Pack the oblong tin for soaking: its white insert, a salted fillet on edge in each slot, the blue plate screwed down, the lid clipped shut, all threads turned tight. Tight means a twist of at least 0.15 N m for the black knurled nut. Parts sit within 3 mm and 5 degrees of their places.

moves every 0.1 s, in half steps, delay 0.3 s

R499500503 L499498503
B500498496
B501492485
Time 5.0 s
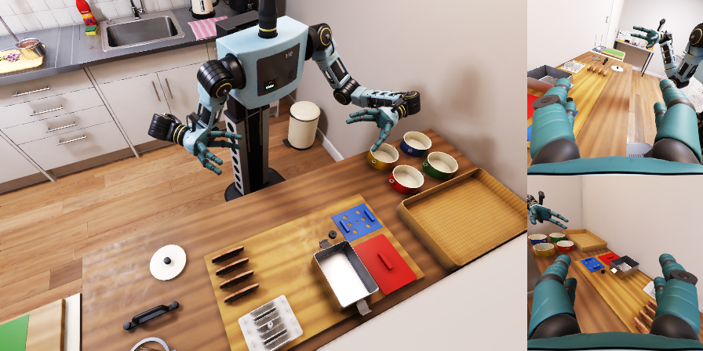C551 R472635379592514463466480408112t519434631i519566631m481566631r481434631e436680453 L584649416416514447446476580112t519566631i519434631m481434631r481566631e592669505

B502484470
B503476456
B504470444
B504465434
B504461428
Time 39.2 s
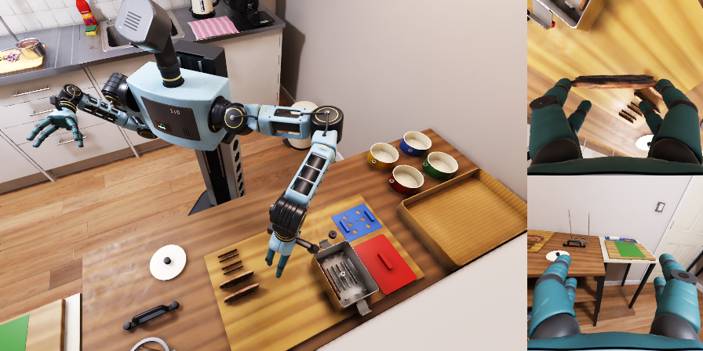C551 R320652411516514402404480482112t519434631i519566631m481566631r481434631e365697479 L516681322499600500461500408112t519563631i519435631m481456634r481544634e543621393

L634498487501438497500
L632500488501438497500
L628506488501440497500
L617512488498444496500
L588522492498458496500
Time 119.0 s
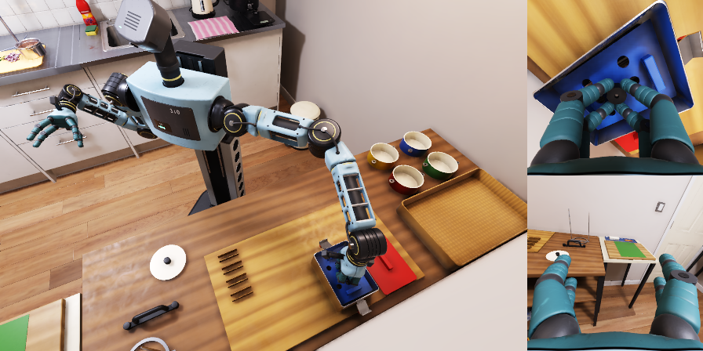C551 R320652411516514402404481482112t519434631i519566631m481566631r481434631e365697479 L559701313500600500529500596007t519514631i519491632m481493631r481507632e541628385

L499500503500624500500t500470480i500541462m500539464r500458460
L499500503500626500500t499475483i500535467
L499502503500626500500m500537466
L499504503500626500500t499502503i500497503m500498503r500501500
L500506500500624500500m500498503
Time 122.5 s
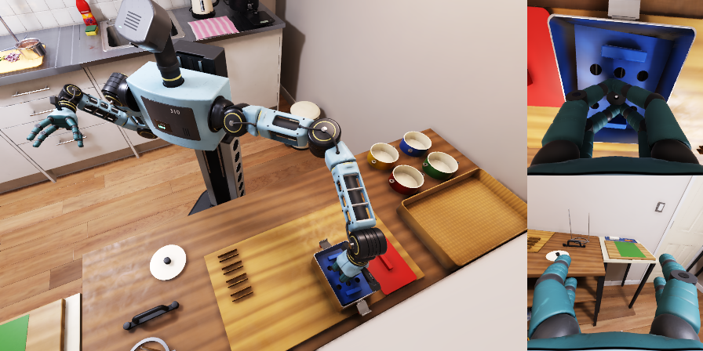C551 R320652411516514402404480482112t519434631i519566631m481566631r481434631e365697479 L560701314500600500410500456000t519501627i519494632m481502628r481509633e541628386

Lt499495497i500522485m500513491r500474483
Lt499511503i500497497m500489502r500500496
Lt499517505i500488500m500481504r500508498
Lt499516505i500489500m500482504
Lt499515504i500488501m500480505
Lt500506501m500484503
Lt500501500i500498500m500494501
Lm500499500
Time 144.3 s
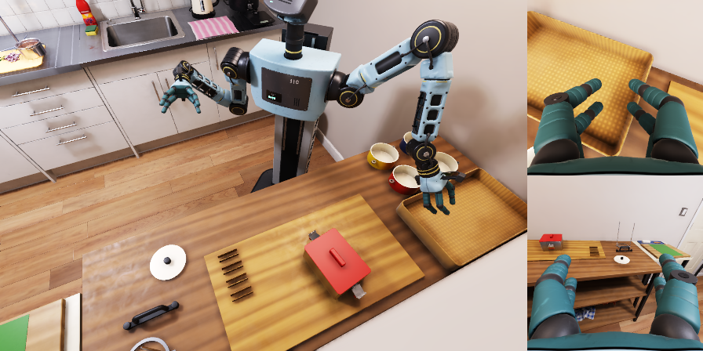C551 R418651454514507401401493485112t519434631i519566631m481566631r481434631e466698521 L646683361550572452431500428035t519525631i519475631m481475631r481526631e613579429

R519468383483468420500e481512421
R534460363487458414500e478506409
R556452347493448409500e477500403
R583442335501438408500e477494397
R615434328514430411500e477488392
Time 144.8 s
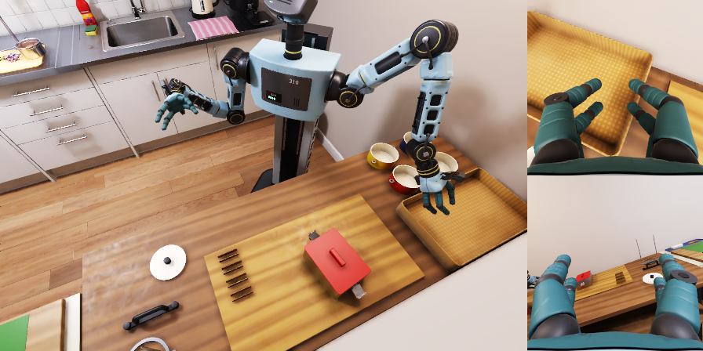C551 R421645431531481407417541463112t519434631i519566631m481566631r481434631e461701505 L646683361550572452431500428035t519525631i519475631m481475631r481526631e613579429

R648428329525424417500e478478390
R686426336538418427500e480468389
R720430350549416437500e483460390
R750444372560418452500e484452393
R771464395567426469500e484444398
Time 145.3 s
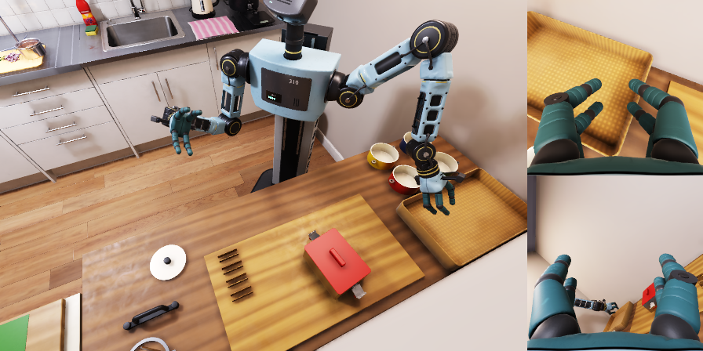C551 R448631393556461427486582445112t519434631i519566631m481566631r481434631e456697481 L646683361550572452431500428035t519525631i519475631m481475631r481526631e613579429

R779490420569438492500e483434401
R775520441563454514500e483424405
R757554460557468530500e485416411
R726588474550482539500e485412419
R686614482542494547500e487412429
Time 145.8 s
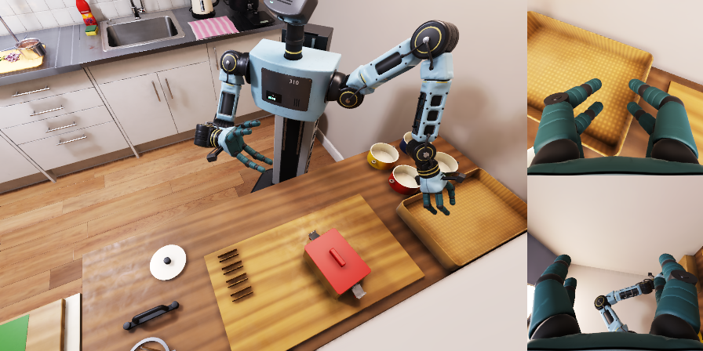C551 R506625370583477449523597493112t519434631i519566631m481566631r481434631e453684458 L646683361550572452431500427035t519525631i519475631m481475631r481526631e613579429

R641632482534502548500e489412439
R595640478528510549500e493416449
R555640472521516548500e494418457
R521630467513520545500e495422463
R493612464507520541500e496430471
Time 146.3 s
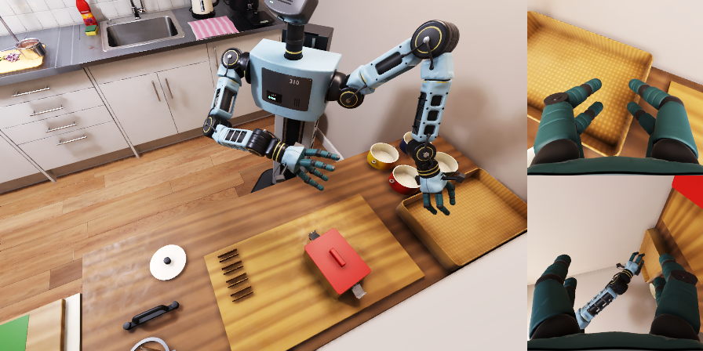C551 R547650364586519454492596525112t519434631i519566631m481566631r481434631e451666443 L646683361550572452431500428035t519525631i519475631m481475631r481526631e613579429

R472594462503518536500e499438477
R463574464499516529500e499450483
R462554468499514522500e503458486
R468538477499512518500e504468489
R478522485498508512500e504480494
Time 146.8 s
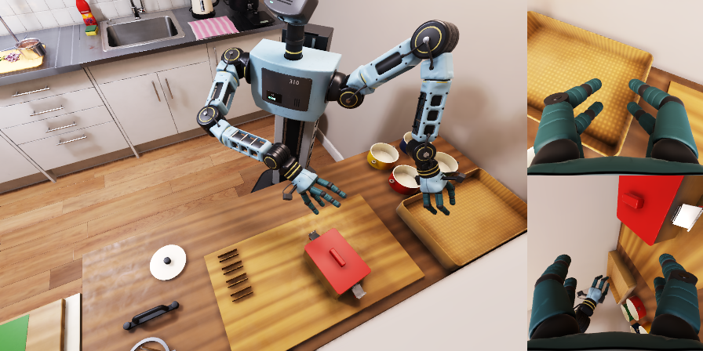C551 R546675356570545444469589533112t519434631i519566631m481566631r481434631e450652437 L646683361550572452431500428035t519525631i519475631m481475631r481526631e613579429

hold
hold
hold
hold
hold
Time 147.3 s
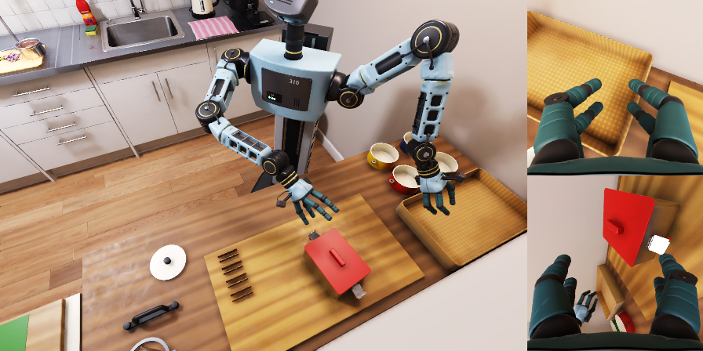C551 R541681352563550440464587535112t519434631i519566631m481566631r481434631e450648436 L646683361550572452431500428035t519525631i519475631m481475631r481526631e613579429

R498498505
R499498507
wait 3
R499500503t500509500i500491500m500491500r500509500 L493476499496496506500t500510500i500490500m500490500r500510500e515500530
R497502503t500512500i500488500m500488500r500512500 L485454491491492515500t500518500i500482500m500482500r500517500e530502559
R497506503t500511500 L474446481485482531500e547512573
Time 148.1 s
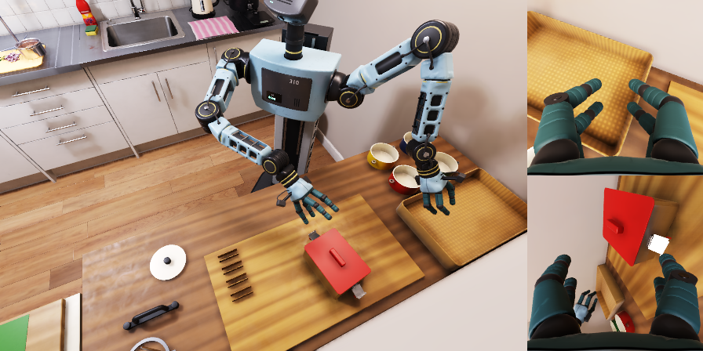C551 R541680352563550440464587535112t519434631i519566631m481566631r481434631e450648436 L646683361550572452431500428035t519525631i519475631m481475631r481526631e613579429

R498506505t500511499i500490499m500490499r500510499 L463456470478474544500r500511500e561532565
R499508503t500511500i500489500m500489500r500511500 L453474462476468554500i500495500m500495500e572552550
R501510502t500507500i500493500m500493500r500507500 L449488457475466559500e565556529
R500510500t500509501i500485501m500485501r500515501 L449494457478466560500e550550509
R499510503t500503500i500496500m500496500r500504500 L447496458479464562500
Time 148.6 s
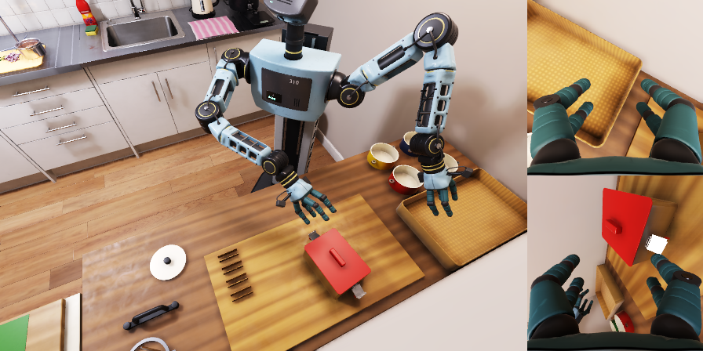C551 R541681352563550440464587534087t519449631i519552631m481552631r481448631e450649436 L641675357541576450442480421068t519543631i519458631m481458631r481541631e623583442

R497510503t500505500i500492500m500492500r500508500 L445498459481462563500
R498512505t500520497i500473495m500473495r500527495 L447498458484462564500
R499512503t500499499i500501499m500501499r500499499 L449498459486462563500
R499514503t500495500 L449498459490462563500
R499514503i500515501m500515501r500485501 L449498459492462562500
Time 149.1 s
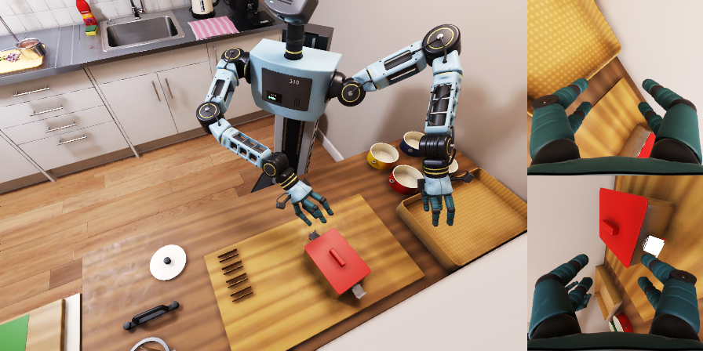C551 R541684352563550440464587535066t519459631i519541632m481541632r481459632e450650437 L629674347519582446483449416070t519543631i519457631m481457631r481543631e632592442

R499514503 L447498458495462563500
R499514503 L448498460497462564500
R499516503 L448498460499464564500
R500516504 L449498459502464565500
R500516504 L449498459504464564500
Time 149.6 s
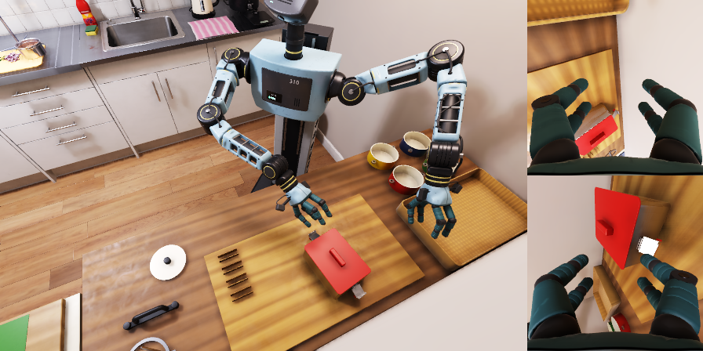C551 R541687352563550440464587535069t519457631i519542631m481542631r481458631e450652437 L618674337495582443534448422070t519543631i519457631m481457631r481543631e637602438

R499516503 L449498459508464564500
R499516503 L449500459511466565500
R497516503 L449500457511466565500
R497514503 L447500458513468564500
R497512503 L447498458517468565500
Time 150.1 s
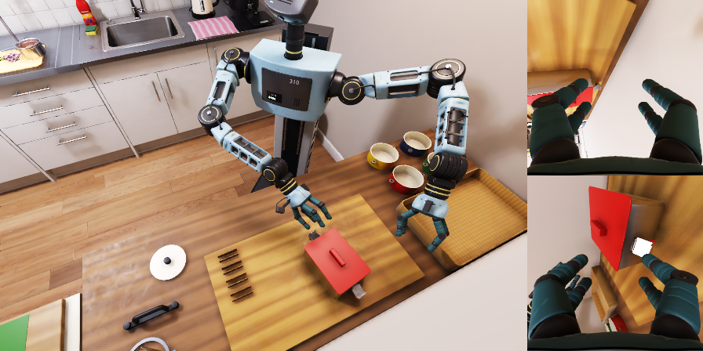C551 R541691352563550440464587534070t519457631i519543631m481543631r481457631e451654437 L606674327472576441574478436070t519543631i519457631m481457631r481543631e639614431

R499512503 L448498460520470566500
R500512504 L448500460522472565500
R500512504 L449500459522474565500
R500510504 L449500457523476564500
R499510503 L447500458526476565500
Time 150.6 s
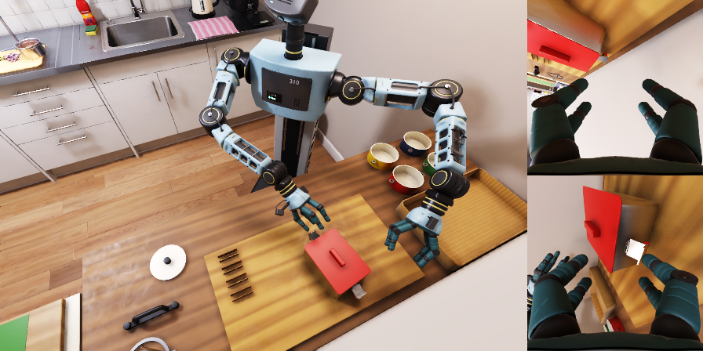C551 R541695352563550440464587535070t519457631i519543631m481543631r481457631e452655438 L594674317451564441586526457070t519543631i519457631m481457631r481543631e638626422

R499508503 L447500458528478564500
R499508503 L448508460530480563500
R499506503 L450534461530484559500e456580458
R499506503 L454566465528488553500e446592456
R500506504 L468594477519492538500e444598467
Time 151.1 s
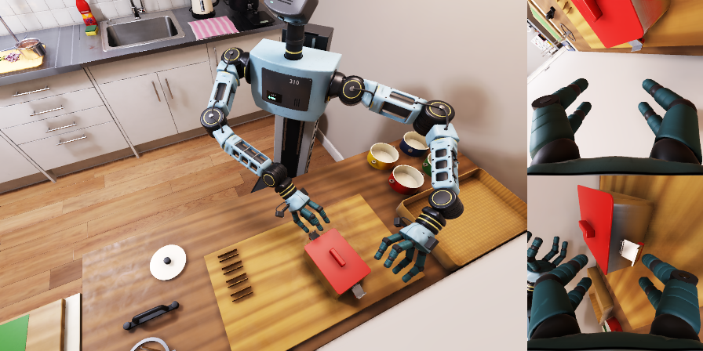C551 R541697352563550440464587535070t519457631i519543631m481543631r481457631e452656438 L582674307434547442567572482070t519543631i519457631m481457631r481543631e633639413

R500506504 L484604489509494520500e450590480
R500504504 L496594500503496507500
L500574504
R500502504 L498542505
hold
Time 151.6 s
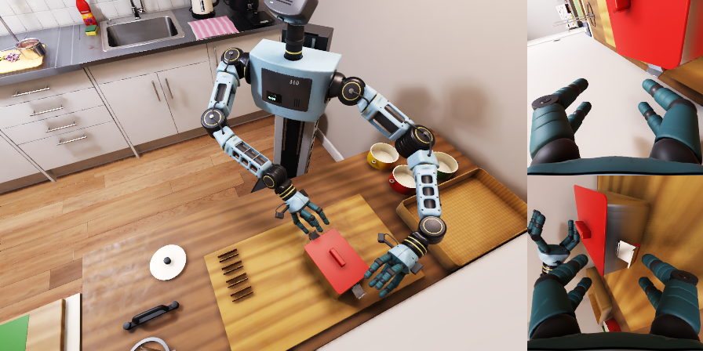C551 R541699352563550440464587535070t519457631i519543631m481543631r481457631e453657438 L575691300425534443542591499070t519543631i519457631m481457631r481543631e623657407

L499502503
hold
hold
hold
hold
hold
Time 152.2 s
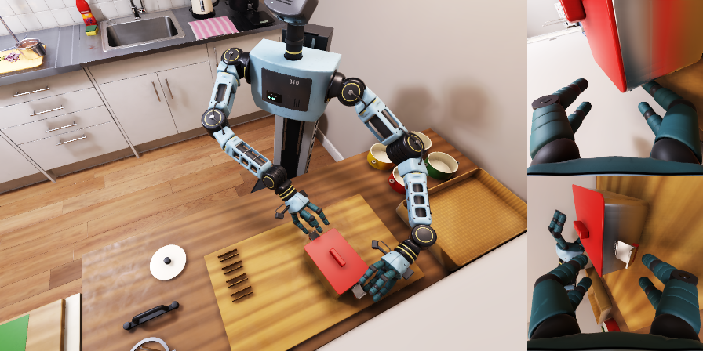C551 R541700352563550440464587535070t519457631i519543631m481543631r481457631e453657438 L575699300425534443542591500070t519543631i519457631m481457631r481543631e620661407

L498494505
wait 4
R508508494 L487508495
R518518486 L477518488
R526518480 L469520483
R524510481 L471510484
